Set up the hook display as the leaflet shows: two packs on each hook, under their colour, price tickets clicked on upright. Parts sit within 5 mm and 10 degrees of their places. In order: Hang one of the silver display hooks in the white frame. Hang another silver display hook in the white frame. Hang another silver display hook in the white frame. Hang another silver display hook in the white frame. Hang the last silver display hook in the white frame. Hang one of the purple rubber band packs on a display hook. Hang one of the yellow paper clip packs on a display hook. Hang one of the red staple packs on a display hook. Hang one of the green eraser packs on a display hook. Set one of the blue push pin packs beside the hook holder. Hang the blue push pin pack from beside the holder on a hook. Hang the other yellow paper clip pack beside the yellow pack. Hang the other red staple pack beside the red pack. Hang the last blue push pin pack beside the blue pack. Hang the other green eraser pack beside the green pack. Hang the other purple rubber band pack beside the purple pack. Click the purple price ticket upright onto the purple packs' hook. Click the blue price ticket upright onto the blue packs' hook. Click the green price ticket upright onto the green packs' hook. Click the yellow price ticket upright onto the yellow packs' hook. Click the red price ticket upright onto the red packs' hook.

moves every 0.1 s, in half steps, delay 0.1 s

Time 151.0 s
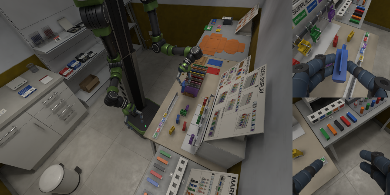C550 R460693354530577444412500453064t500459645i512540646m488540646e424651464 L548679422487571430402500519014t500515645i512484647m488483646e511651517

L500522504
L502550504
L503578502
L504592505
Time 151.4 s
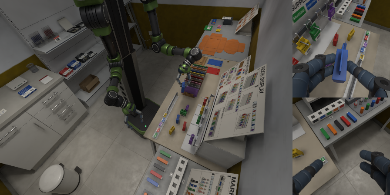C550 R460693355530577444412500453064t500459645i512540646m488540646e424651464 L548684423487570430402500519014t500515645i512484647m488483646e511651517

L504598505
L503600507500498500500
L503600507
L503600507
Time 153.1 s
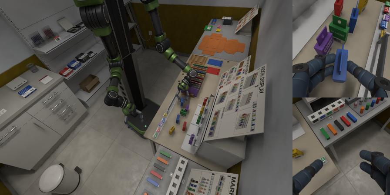C550 R460693355530577444412500453064t500459645i512540646m488540646e424651464 L551730424488571430402500518014t500515645i512484647m488483646e519648510

L495530501494492499500
L496526502497492498500
L499518502498496499500
L499512502
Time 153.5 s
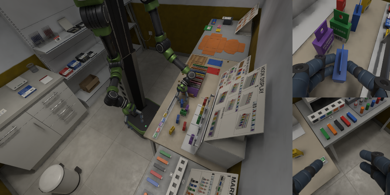C550 R460693355530577444412500453064t500459645i512540646m488540646e424651464 L550735424492569428401502513014t500515645i512484647m488483646e519648510

L499506502
Lt500488495i500515494
hold
hold
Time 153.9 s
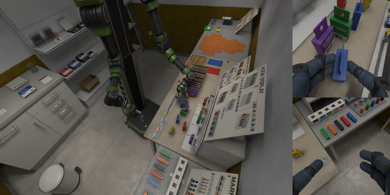C550 R460693355530577444412500453064t500459645i512540646m488540646e424651464 L550736424492569428401502513014t500515645i512484646m488484646e520648510

hold
Lt500490496i500510496m500510496
Lt500497499i500504499m500503499
Lt500501500i500499500m500499500
Lt500502500i500498500m500498500
Lt500503500i500497500m500497500
Lt500504500i500496500m500496500
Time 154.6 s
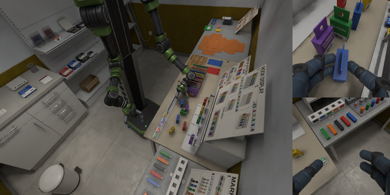C550 R460693355530577444412500453064t500459645i512540646m488540646e424651464 L550736424492569428401502513019t500518645i512482647m488482646e520648510

Lt500509500i500492500m500491500
Lm500494500
hold
Lt500502500m500499501
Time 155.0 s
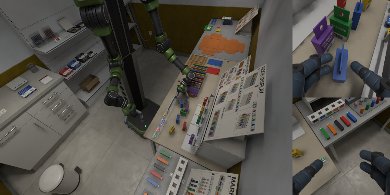C550 R460693355530577444412500453064t500459645i512540646m488540646e424651464 L550736424492569428401502513034t500526645i512476647m488475646e520648510

R503500502 L499496502
R524506507498494499500 L500482507
R550512514498486499500 L499464513
R580520523498478496500 L501438522
R599526530498472496500 L501420529500498500500
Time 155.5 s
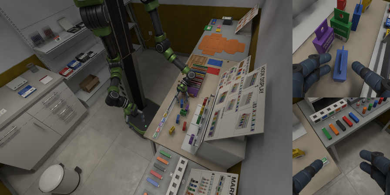C550 R464694355532577444413500450064t500459645i512540646m488540646e424651464 L551734425492569428401502513036t500527645i512474647m488474647e518649511

R609528536498470496500 L508406540500492500500
R614530543498468496500 L517404553500482500500
R613530550499470495500 L527410563501470503500
R613530557499470495500 L534422572501462503500
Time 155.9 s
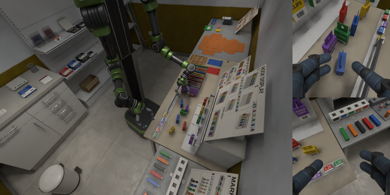C550 R482699361541575449422500437064t500459645i512540646m488540646e421651461 L552720430495569428400502509036t500527645i512474647m488474647e509652520

R609530564499470495500 L538432577502458504500
R606530569498468496500 L539442578503456502500
R600530575498468496500 L541450579503456502500
R597530580498468496500 L541460579503456502500
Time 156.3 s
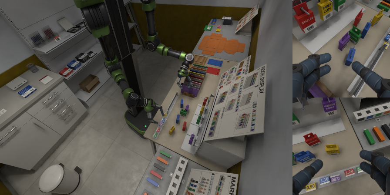C550 R501704370551574456434501425064t500459645i512540646m488540646e419652457 L559707443510570430401500486036t500527645i512474647m488474647e498652529

R591530585499470497500 L541468579502458501500
R588530591499470497500 L541476579502460501500
R582530596499470497500 L541482579502460501500
R577530601500472496500 L541486579503462502500
